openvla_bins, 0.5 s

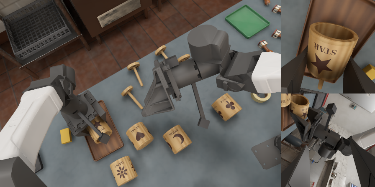R 18 34 483, -91 37 21, -9 32 -94, 75. L -146 114 639, 15 37 92, -77 62 -13, 64. Camera 643, -13 -38 -92

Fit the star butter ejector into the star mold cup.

128 128 128 128 128 128 253 128 130 130 128 128 129 255
